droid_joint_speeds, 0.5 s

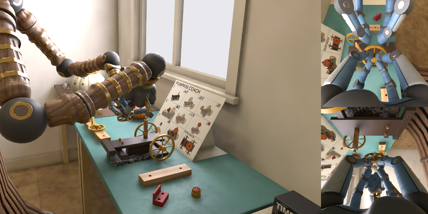R joints 86 44 -89 116 90 -91 -109, 518 -235 225, -4 71 -71, -74 46 50, 31, tips 0 -25 178, 25 0 179, 0 25 179, -25 0 179. L joints 41 40 -94 115 56 -64 116, 514 -171 186, 4 -71 -71, -68 -54 50, 16, tips 0 18 178, 17 0 178, 0 -18 178, -18 1 178. Torso joints 462. Base. Camera 196 -1237 546, 39 87 -29, 91 -40 3

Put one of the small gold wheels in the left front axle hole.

[0.00, -0.05, -0.06, -0.02, -0.07, 0.03, -0.03, 0.84, 0.000, 0.000, 0.000, 0.000, 0.000, 0.000, 0.000, 0.000, 0.000, 0.000, 0.000, 0.000, 0.00, 0.00, 0.00, -0.01, 0.00, 0.00, 0.00, 1.00, 0.000, 0.000, 0.000, 0.000, 0.000, 0.000, 0.000, 0.000, 0.000, 0.000, 0.000, 0.000, 0.000, 0.000, 0.000, 0.000]
